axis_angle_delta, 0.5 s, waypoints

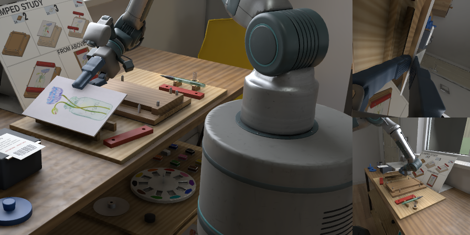R 567 169 862, -35 84 -41, -16 38 91, 3. Base. Camera -715 873 1410, 71 -58 -40, -61 -79 5

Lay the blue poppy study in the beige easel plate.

position: -0.6 -1.1 3.7; rotation: 0.92 0.39 -0.08 6.4; gripper: 0.0
base: 0.0 0.0 0.0
